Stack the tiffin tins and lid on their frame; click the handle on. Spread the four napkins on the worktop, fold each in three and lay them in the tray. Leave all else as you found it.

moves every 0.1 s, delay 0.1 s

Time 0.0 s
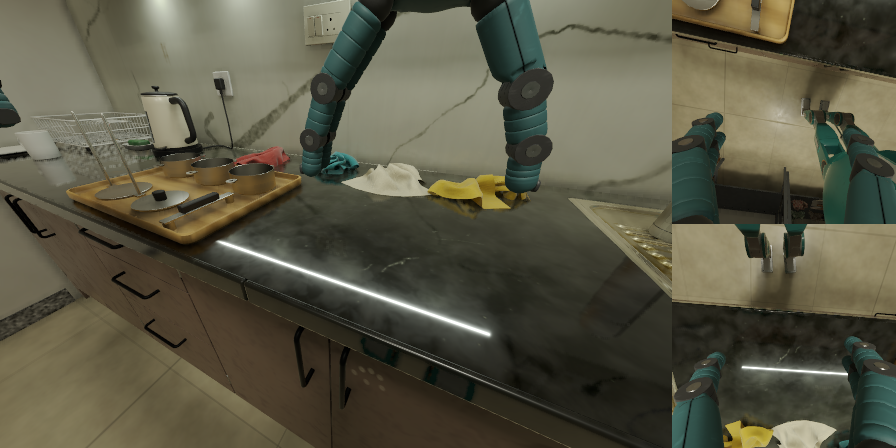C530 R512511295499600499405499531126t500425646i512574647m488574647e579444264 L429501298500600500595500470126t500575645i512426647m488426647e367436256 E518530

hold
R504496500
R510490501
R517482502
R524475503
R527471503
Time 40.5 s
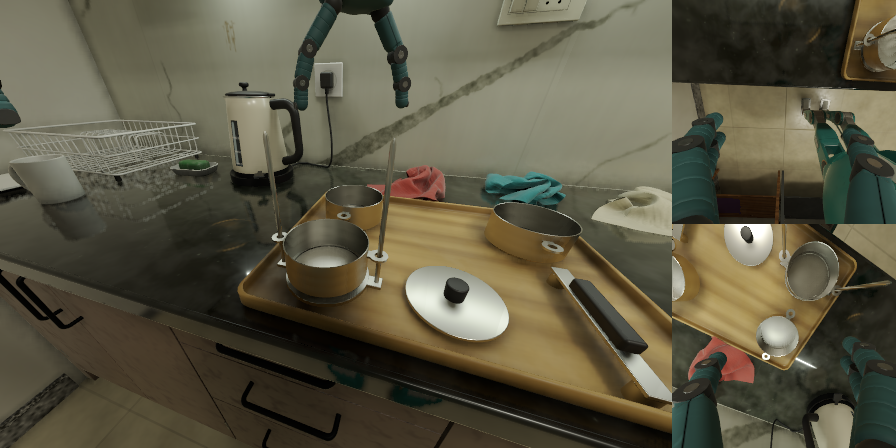C530 R505501337499600500403499476126t500427646i512572647m488572647e522454265 L430501295500600500595500470126t500575645i512426647m488426647e368435253 E518530

hold
hold
hold
hold
hold
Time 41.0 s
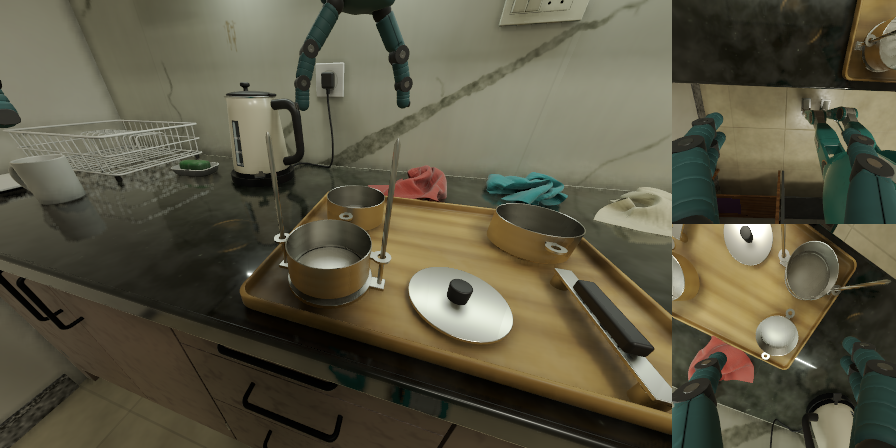C530 R506501337499600500403499476126t500427646i512572647m488572647e520455265 L430501295500600500595500470126t500575645i512426647m488426647e368435253 E518530

hold
B501502500
B503508500
B506516501
B509523501
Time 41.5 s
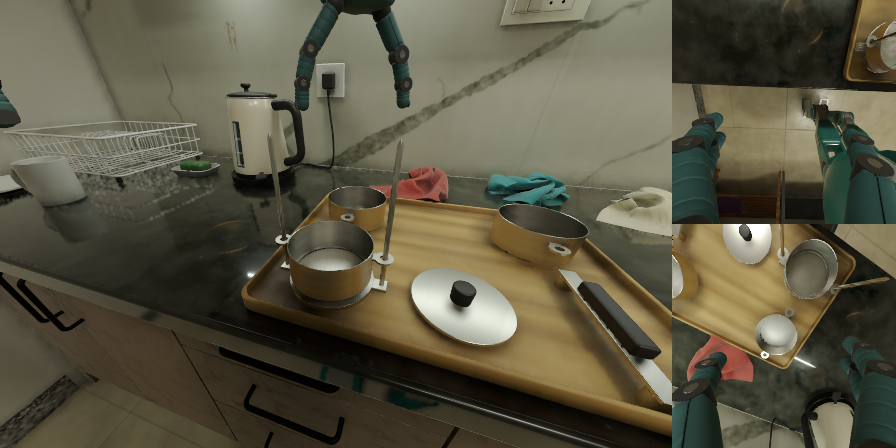C530 R505501338499600500403499476126t500427646i512572647m488572647e520455265 L429500295500600500595500470126t500575645i512426647m488426647e368435254 E518530

B511528502
B512530502
B512529501
B510525501
B508520501
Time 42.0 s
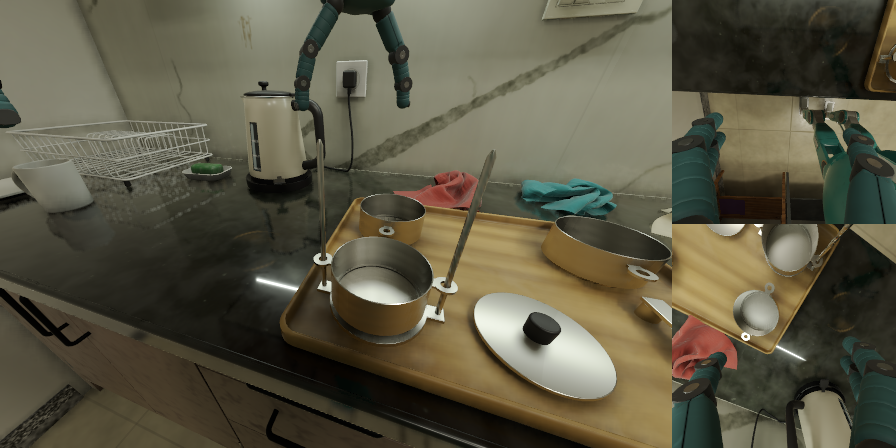C531 R507501340500600500403500475126t500427646i512572647m488572647e523454266 L431501298500600500595500470126t500575645i512426647m488426647e371435254 E518530

B505513501
hold
hold
hold
hold
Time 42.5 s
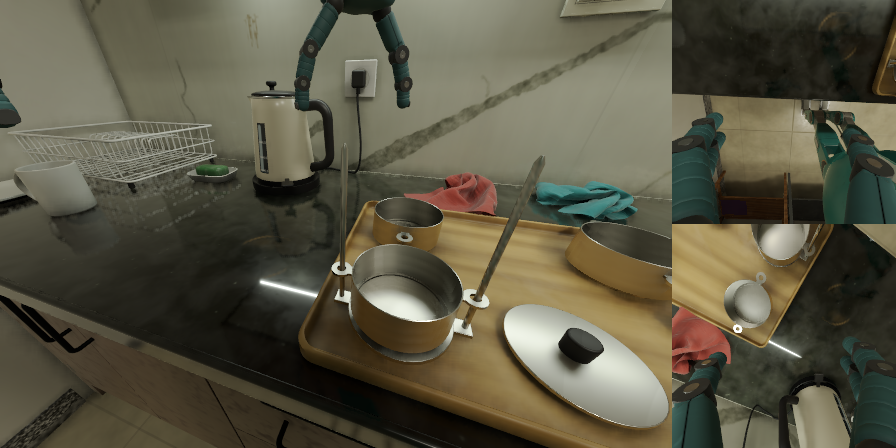C530 R507502336499600500403500475126t500427646i512572647m488572647e522455264 L431501293500600500596500471126t500575645i512426647m488426647e370435251 E518530

hold
hold
hold
hold
hold
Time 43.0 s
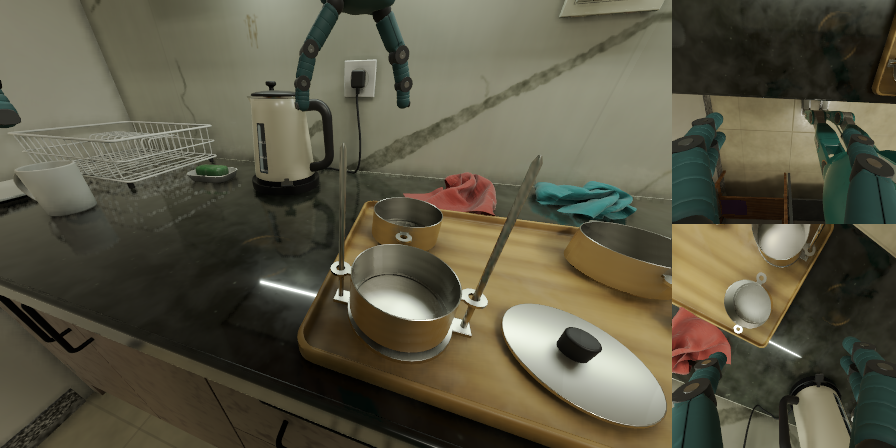C530 R507502336499600500403499475126t500427646i512572647m488572647e522455264 L431501293500600500596500471126t500575645i512426647m488426647e370435251 E518530

R501501501
R503503502500499500500
R505505502499498500500
R508508503499497499500
R511510504500497499500e519502506
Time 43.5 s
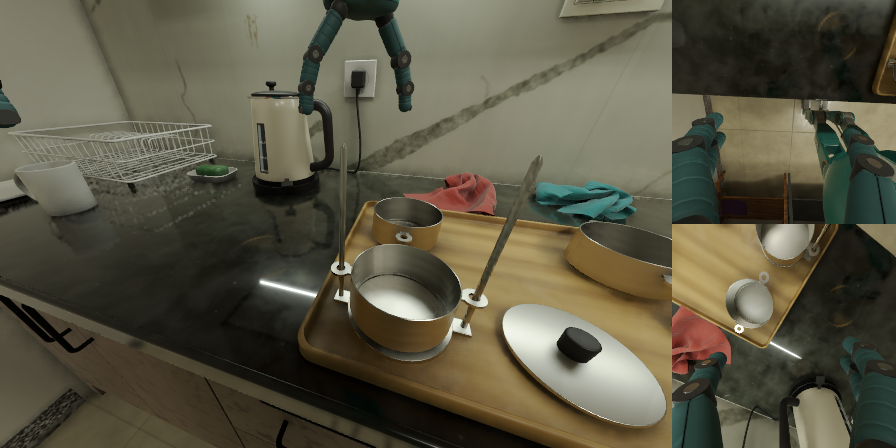C530 R508503337500600499404500472126t500427646i512572647m488572647e525455265 L431501294500600500596500471126t500575645i512426647m488426647e370435251 E518530

R512512504499496499500e524503506
R514514502499495500500e530503507 Le499501500
R515517501499494500500
R517514499500494500500
R517518495500494500500
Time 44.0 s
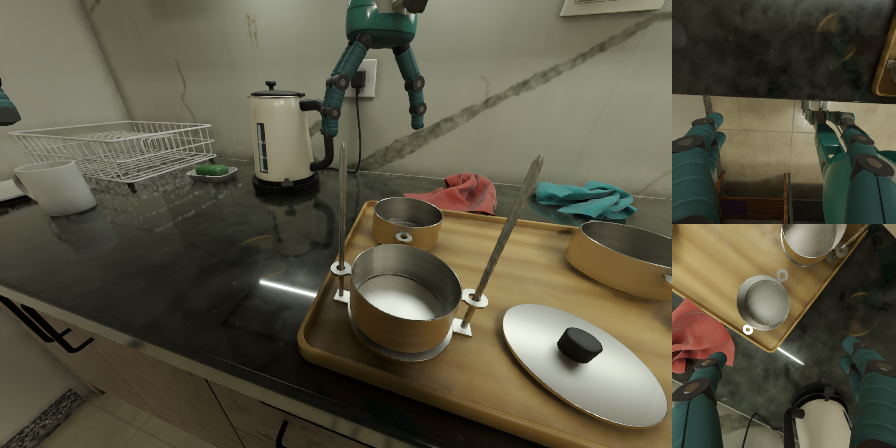C530 R516510338501600498407501464126t500427646i512572647m488572647e539456269 L431501293500600500596500471126t500575645i512426647m488426647e370435251 E518530

R517517494501494500500
R516516493500494500500
R515515491500494501500
R513513489501494501500e532509497
R512512489500495501500e527509497 Le500500500
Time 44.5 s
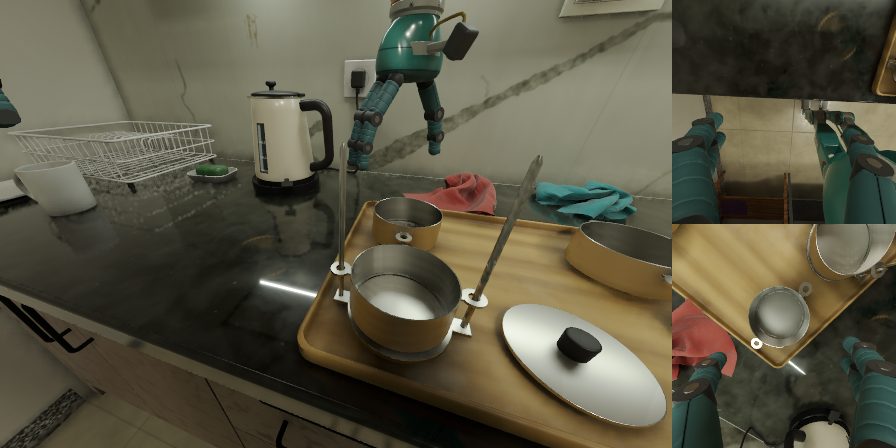C530 R525520334501600500412500453126t500427646i512572647m488572647e559459270 L431501294500600500596500471126t500575645i512426647m488426647e370435251 E518530

R510510490500496500500
R507508492500497500500
R504504495
R502502497
hold
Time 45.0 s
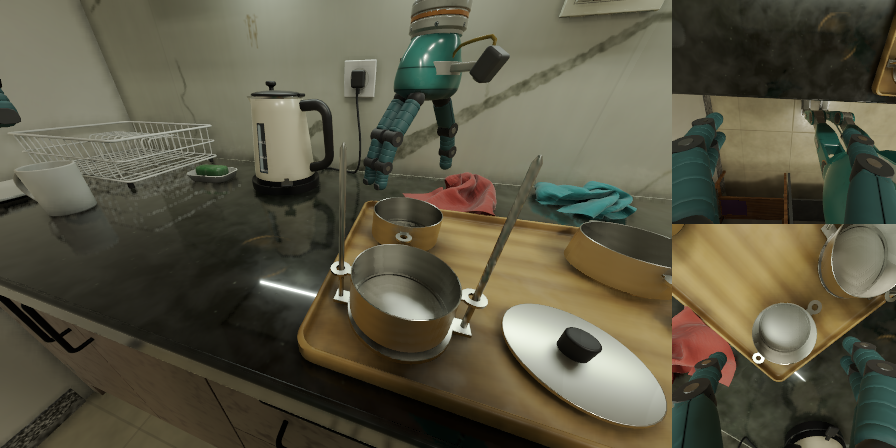C530 R529524330500600500414500448126t500427646i512572647m488572647e570462268 L431501294500600500596500471126t500575645i512426647m488426647e370435251 E518530

R500500500
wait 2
R500503500
R500507500
R500511500
R500514500
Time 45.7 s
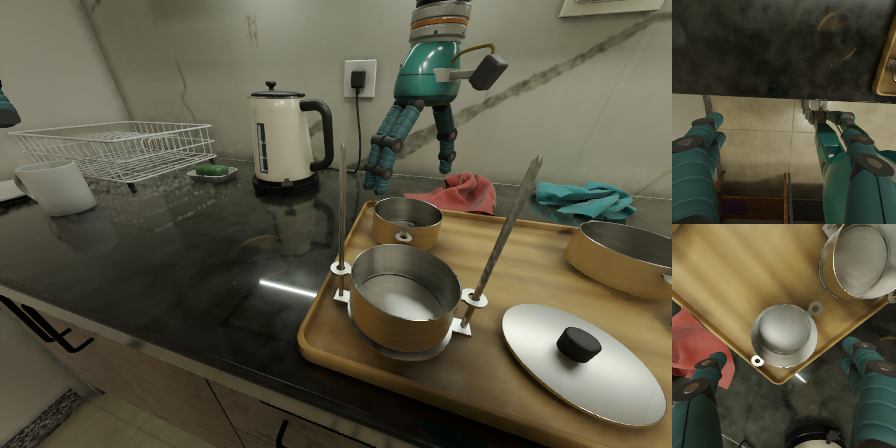C530 R529526330500600500414500448126t500427646i512572647m488572647e570463268 L431501294500600500596500471126t500575645i512426647m488426647e370435251 E518530

R500519500
R500522500501499500500
R500523500
R500522500
R500519500
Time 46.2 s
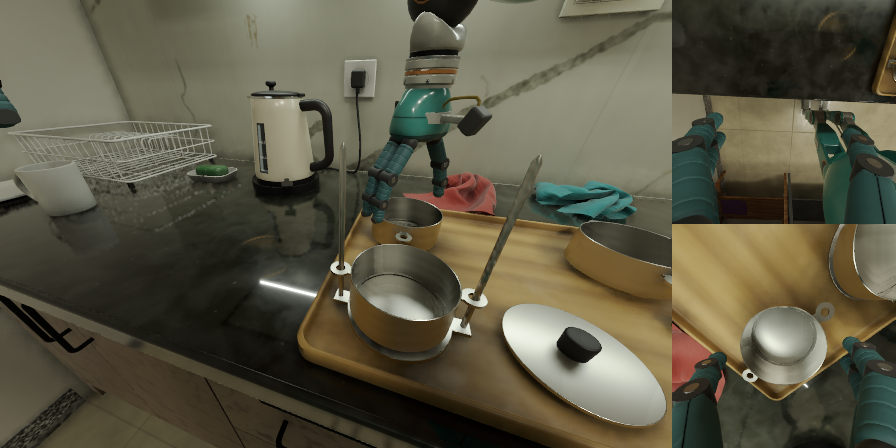C530 R529537330500600500415500448126t500427646i512572647m488572647e570469268 L431501294500600500596500471126t500575645i512426647m488426647e370435251 E518530

R500516500
R500512500
R500509500
hold
hold
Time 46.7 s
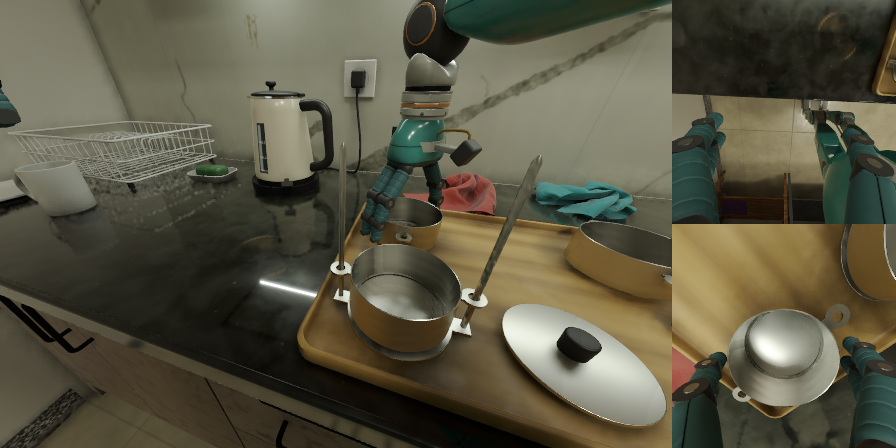C530 R529544330500600500415500448126t500427646i512572647m488572647e569474268 L431501294500600500596500471126t500575645i512426647m488426647e370435251 E518530

R500500500
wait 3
Rt500505500i500495500m500495500
hold
Ri500495500m500495500
Rt500503500i500495500m500496500
Rt500503500i500495500m500496500
Rt500503500i500496500m500496500
Rt500503500i500496500m500496500
Rt500503500i500496500m500496500
Rt500503500i500496500m500496500
Rt500503500i500496500m500496500
Rt500504500i500495500m500496500
Rt500502500m500496500
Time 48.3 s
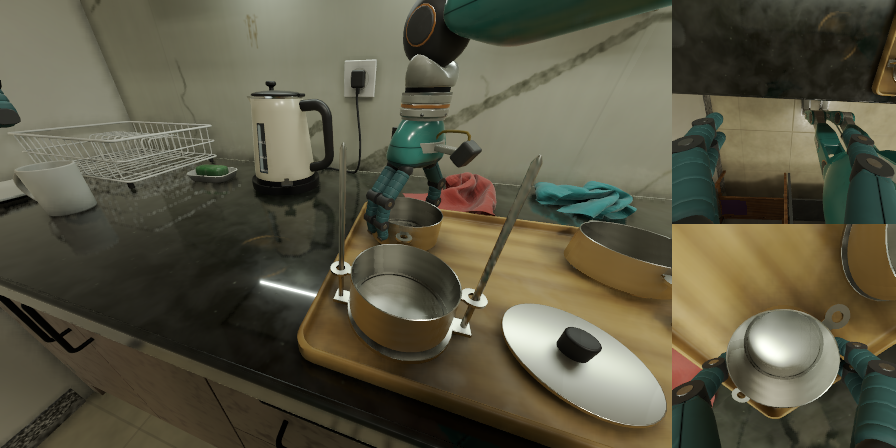C530 R529544330500600501415500448102t500438646i512557647m488557647e570474268 L431501294500600500596500471126t500575645i512426647m488426647e370435251 E518530

Rt500504500
Rt500516501i500489501m500489501
Rt500528501i500480501m500481501
Rt500531500i500476500m500477500
Rt500531499i500474500m500474500
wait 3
R500495500
R500489500
R500482501
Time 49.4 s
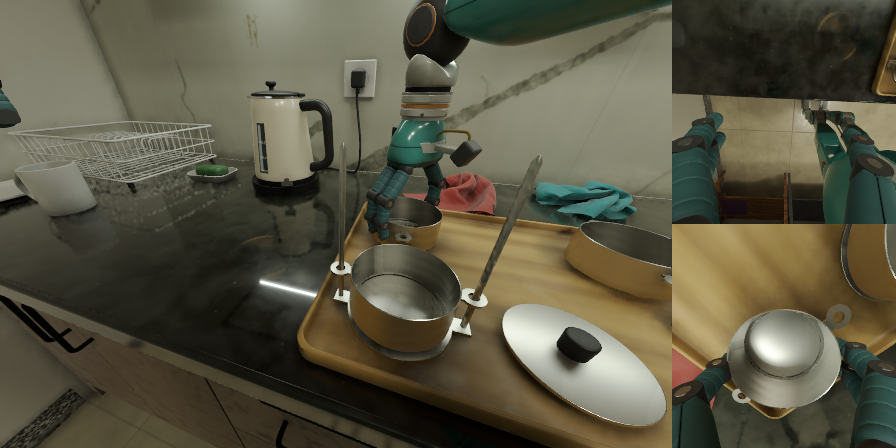C530 R529544330500600500415500448098t500441646i512556647m488557647e570474268 L431501294500600500596500471126t500575645i512426647m488426647e370435251 E518530

R500477500
R500472499e502482500
R499468499499502500500e501480499
R499467497499505500500e503481499
R498469494500507500500e505483498 Le500501501
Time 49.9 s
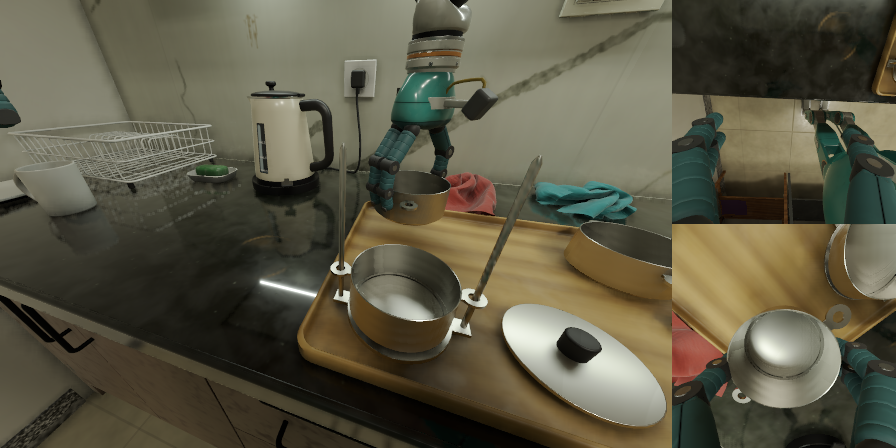C530 R529530330500600500414500449098t500441646i512556647m488557647e571466268 L431501293500600500596500471126t500575645i512426647m488426647e370435251 E518530

R498470493500509500500e506483497
R498470491500511500500e505482496 Le501498499
R497473490500512500500
R497471491500512500500
R497473490499512501500
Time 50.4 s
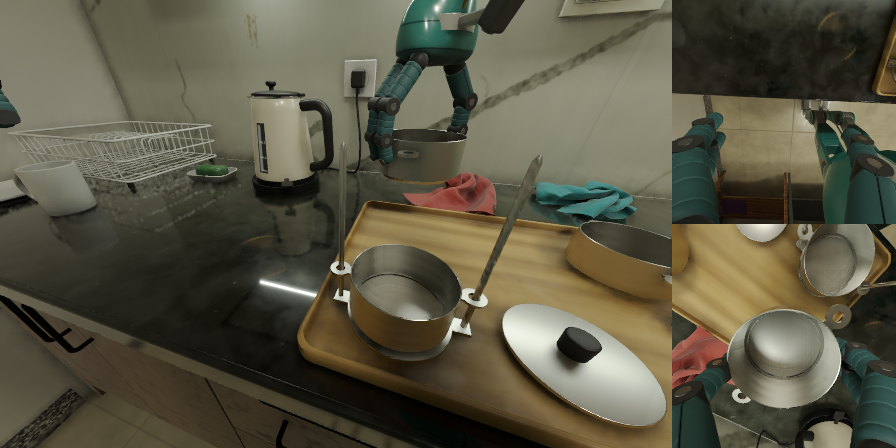C530 R528513325500600501406501465098t500441646i512556647m488557647e574456266 L431501294500600500596500471126t500575645i512426647m488426647e370435251 E518530

R497472490500512500500
R497472491500512500500
R497475490500512500500
R498481490500512500500
R497487490500512500500e503488496
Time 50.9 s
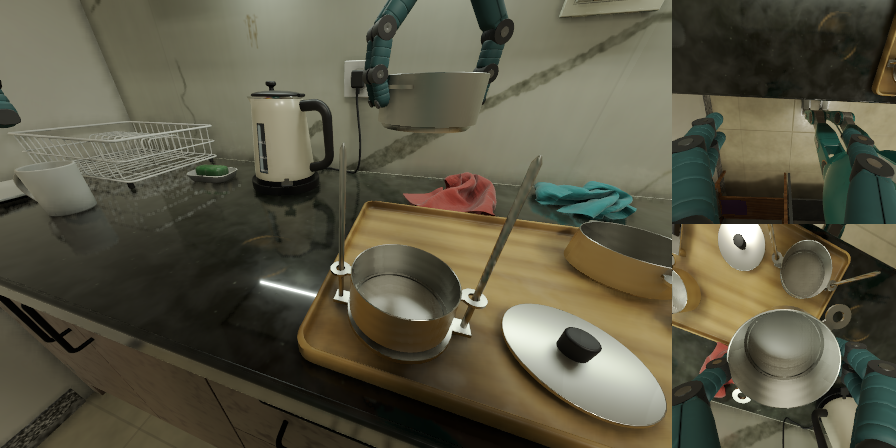C530 R526499320500600500401500488098t500441646i512556647m488557647e575448264 L431501294500600500596500471126t500575645i512426647m488426647e370436251 E518530

R496492490500512500500
R497496490500512500500
R497498490499512500500
R497499490499512500500
R497499489500512500500
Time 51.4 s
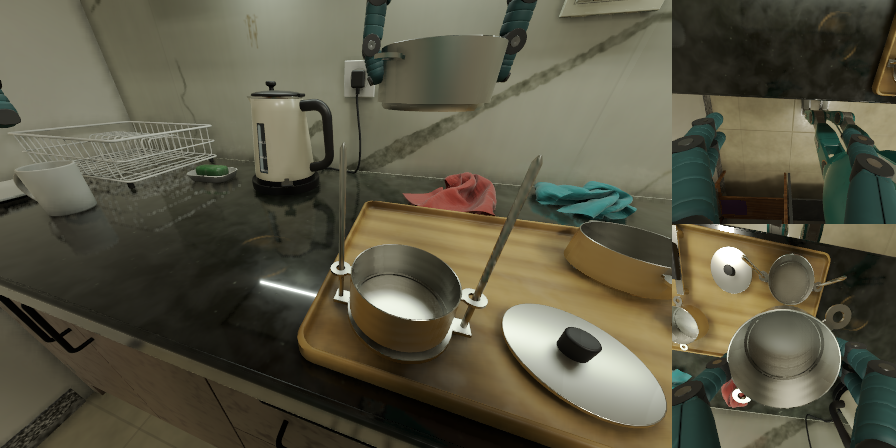C530 R524495314500600500401500511098t500441646i512556647m488557647e577444263 L431501294500600500596500471126t500575645i512426647m488426647e370436251 E518530

R497498489500512501500
R497498490500512501500
R496498490500512500500
R496498490500512500500
R497498490500512500500
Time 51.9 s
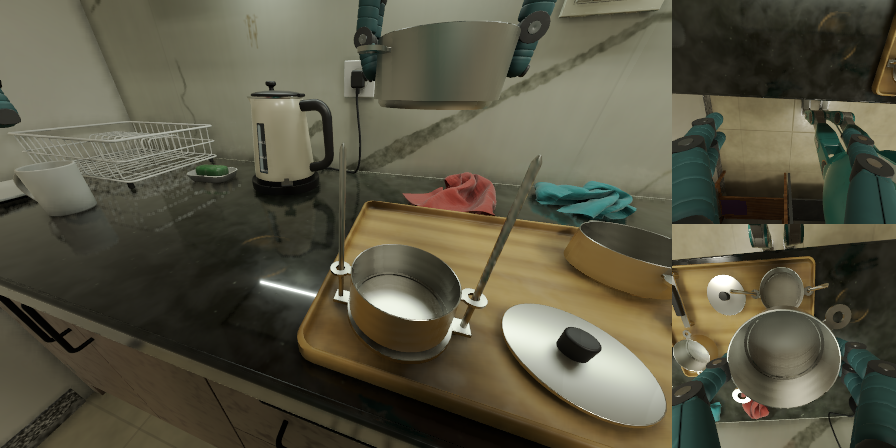C530 R522494308500600500406500534098t500441646i512556647m488557647e580443261 L431501294500600500596500471126t500575645i512426647m488426647e370436251 E518530

R497499489500512500500e503493496
R497499489500512500500
R497498490500512500500
R497498490500512500500
R497498489500512500500
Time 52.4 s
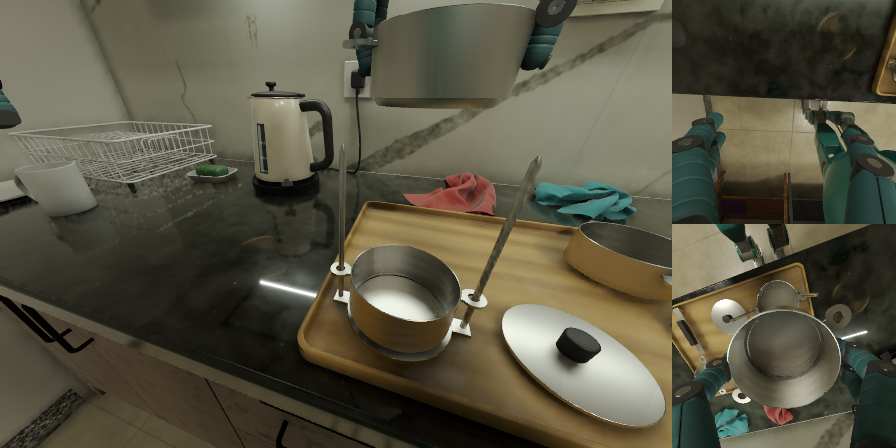C530 R521493303500600500416500555098t500441646i512556647m488557647e581440260 L431501293500600500596500471126t500575645i512426647m488426647e370435251 E518530

R497498489499512500500
R497498490499511500500
R497498490500512500500
R497498489500512500500
R497499490500512500500
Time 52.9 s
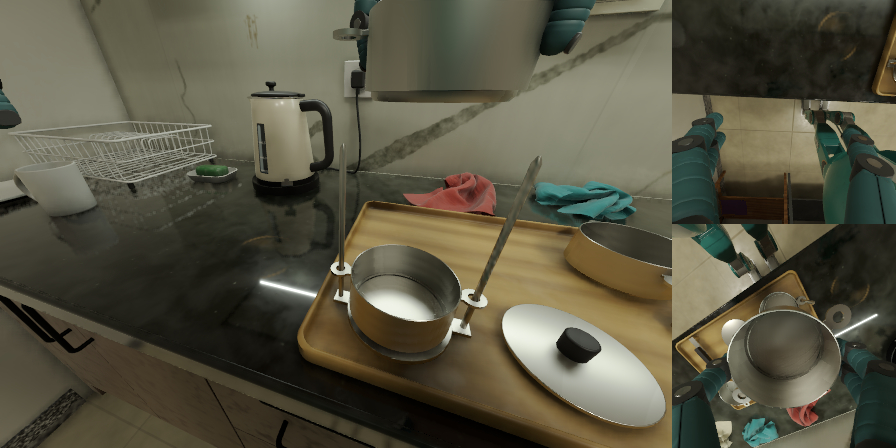C530 R519492297500600499431501573098t500441646i512556647m488557647e582438258 L431501294500600500596500471126t500575645i512426647m488426647e370435251 E518530

R497501491500511500500
R497505492500509500500
R498514494500506500500
R499523496500504500500e503507502
R499525499e502508502
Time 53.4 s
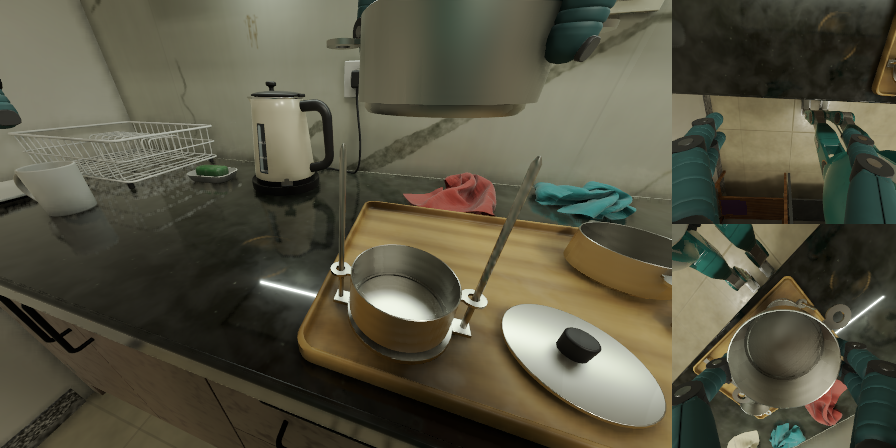C530 R518494292500600500445501584098t500441646i512556647m488557647e584438258 L431501294500600500596500471126t500575645i512426647m488426647e370435251 E518530

R500523500
R500518500
R500513500
R500506500
hold
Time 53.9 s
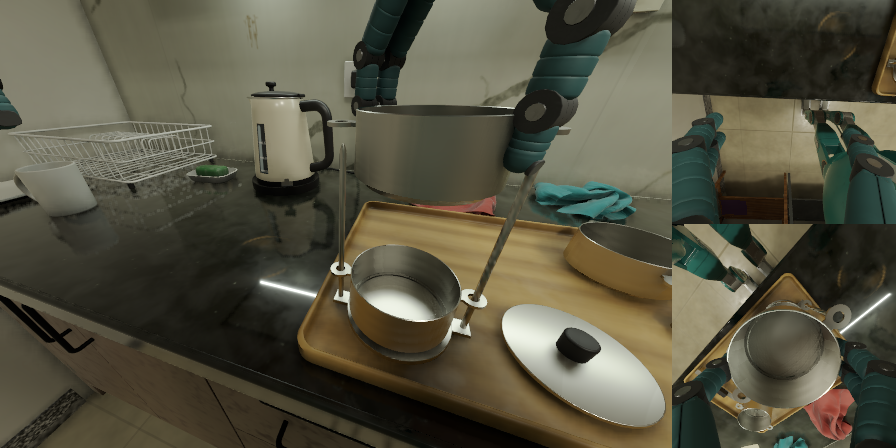C530 R517506292500600499447501585098t500441646i512556647m488557647e584443259 L431501294500600500596500471126t500575645i512426647m488426647e370435251 E518530

hold
hold
R500500500
R501502500
R501503499
R501504500
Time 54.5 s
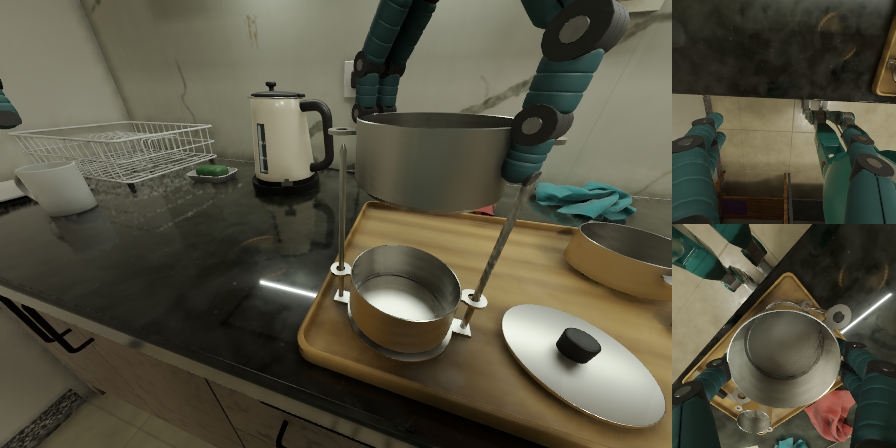C530 R518508291500600499447501585098t500441646i512556647m488557647e584443259 L431502294500600500596500471126t500575645i512426647m488426647e370435251 E518530

R500505500
R500505500
R500505500
R500505500
R500506500
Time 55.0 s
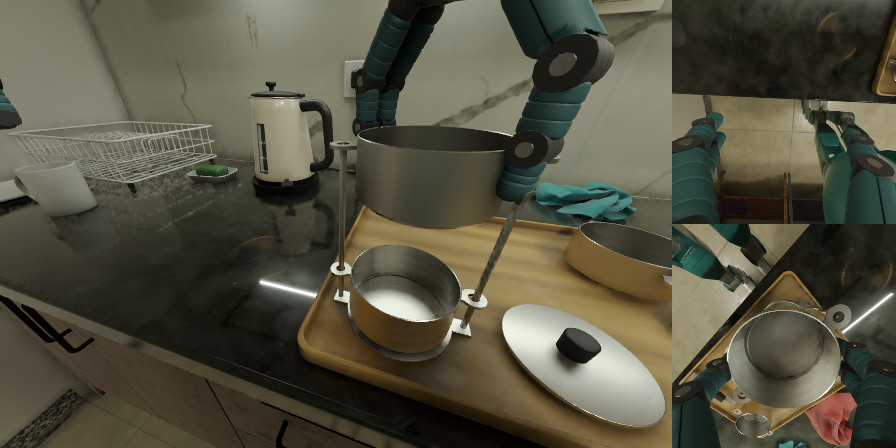C530 R518510291500600499447501585098t500441646i512556647m488557647e585445260 L431501294500600500596500471126t500575645i512426647m488426647e370435251 E518530

R500505500
R500505500
R500505500
R500506500
R500505500
